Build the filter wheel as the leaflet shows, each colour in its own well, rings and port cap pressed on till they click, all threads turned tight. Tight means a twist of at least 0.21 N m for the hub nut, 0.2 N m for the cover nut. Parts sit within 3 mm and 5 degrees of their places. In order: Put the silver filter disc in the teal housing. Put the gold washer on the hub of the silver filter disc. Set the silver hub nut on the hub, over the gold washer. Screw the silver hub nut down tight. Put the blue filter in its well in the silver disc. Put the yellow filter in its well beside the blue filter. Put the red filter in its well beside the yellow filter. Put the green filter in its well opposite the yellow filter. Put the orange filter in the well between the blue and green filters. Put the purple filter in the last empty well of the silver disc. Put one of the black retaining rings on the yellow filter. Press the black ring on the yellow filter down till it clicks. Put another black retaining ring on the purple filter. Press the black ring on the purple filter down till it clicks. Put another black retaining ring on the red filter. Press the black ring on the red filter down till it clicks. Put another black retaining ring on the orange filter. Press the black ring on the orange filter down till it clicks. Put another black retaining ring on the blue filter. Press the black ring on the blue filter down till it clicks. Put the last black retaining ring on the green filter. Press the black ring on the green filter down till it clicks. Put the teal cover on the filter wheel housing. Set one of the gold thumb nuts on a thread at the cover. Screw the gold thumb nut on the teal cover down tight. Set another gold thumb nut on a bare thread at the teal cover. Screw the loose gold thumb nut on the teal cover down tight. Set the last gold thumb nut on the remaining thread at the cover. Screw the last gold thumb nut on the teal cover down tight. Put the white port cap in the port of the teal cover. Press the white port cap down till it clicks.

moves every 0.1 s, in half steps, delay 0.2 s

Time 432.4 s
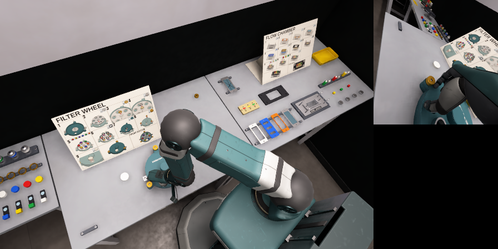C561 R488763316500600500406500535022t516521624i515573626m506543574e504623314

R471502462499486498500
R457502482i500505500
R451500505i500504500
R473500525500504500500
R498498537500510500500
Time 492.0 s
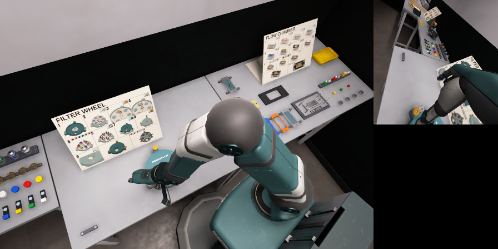C561 R476724306500600500403500523072t515488623i515605624m506544575e525585299

done
